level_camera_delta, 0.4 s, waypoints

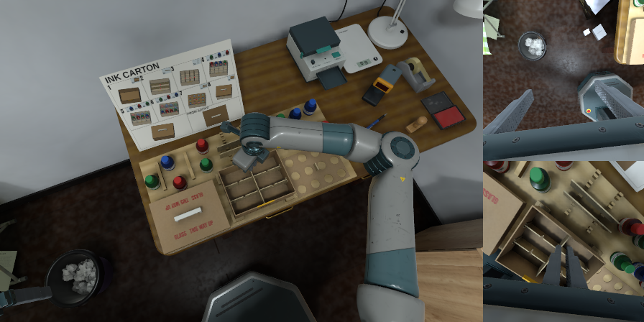R 39 873 286, 0 100 -1, 61 0 79, 10. L -490 694 -106, 0 100 0, 88 0 48, 128. Base. Camera 993, 1 95 32, 100 -1 0

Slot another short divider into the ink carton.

R486500536500452500505 L500500500 B500500500
